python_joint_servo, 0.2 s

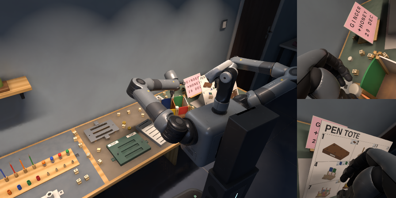R joints 58 133 -56 128 -92 59 -120, 419 -400 242, -1 0 -100, 82 -57 -1, 15, tips 17 31 124, 25 63 125, 6 62 125, -13 41 66. L joints 101 35 -95 98 71 -45 58, 586 -132 174, 0 0 -100, -77 63 0, 24, tips 16 -26 124, 25 -67 125, 6 -67 125, -13 -40 67. Torso joints 573. Base. Camera -445 654 1012, 71 -41 -57, -48 -88 2
right.servo_j([1.004, 2.322, -0.977, 2.242, -1.608, 1.031, -2.087])
right.gripper.move(0.015)
right.move_thumb(0.017, 0.031, 0.124)
right.move_index(0.025, 0.063, 0.125)
right.move_middle(0.006, 0.062, 0.125)
right.move_ring(-0.013, 0.041, 0.066)
left.servo_j([1.761, 0.610, -1.658, 1.705, 1.237, -0.786, 1.004])
left.gripper.move(0.024)
left.move_thumb(0.016, -0.026, 0.124)
left.move_index(0.025, -0.067, 0.125)
left.move_middle(0.006, -0.067, 0.125)
left.move_ring(-0.013, -0.040, 0.067)
torso.move(0.573)
base.move(0.000, 0.000, 0.000)

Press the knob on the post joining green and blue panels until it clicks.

right.move_middle(0.006, 0.063, 0.125)
left.servo_j([1.760, 0.609, -1.658, 1.704, 1.235, -0.785, 1.005])
left.gripper.move(0.015)
left.move_thumb(0.016, -0.031, 0.124)
left.move_index(0.025, -0.062, 0.125)
left.move_middle(0.006, -0.061, 0.125)
left.move_ring(-0.013, -0.040, 0.066)
